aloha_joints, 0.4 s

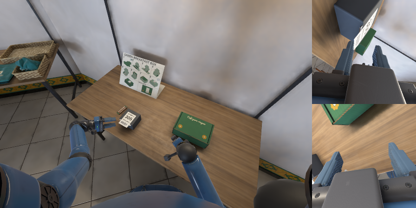R joints -25 -23 133 -14 -85 76, 371 -135 153, 47 -4 -88, -70 -62 -35, 94. L joints 35 25 48 68 -96 -6, 550 293 108, 35 -88 -33, 35 -20 91, 40. Torso joints 761. Base. Camera 106 0 880, 62 0 -79, 0 -100 0
[0.607, 0.431, 0.841, 1.181, -1.678, -0.104, 0.43, -0.443, -0.395, 2.314, -0.238, -1.486, 1.320, 1.00, 0.761, 0.000, 0.000, 0.000]

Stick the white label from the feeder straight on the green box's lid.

[0.547, 0.453, 0.739, 1.192, -1.592, -0.159, 0.43, -0.443, -0.395, 2.314, -0.238, -1.486, 1.319, 1.00, 0.761, 0.000, 0.000, 0.000]
